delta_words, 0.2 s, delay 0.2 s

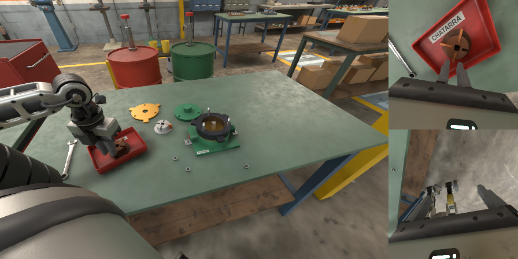R 347 205 46, 0 100 0, 83 0 -56, 110. L -263 376 306, 0 100 1, 99 0 -14, 18. Base. Head 34 43. Camera 1272, 0 68 73, 100 0 0

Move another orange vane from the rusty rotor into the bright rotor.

R right 0 L left 1 down 20 tipaway 0 B500500500
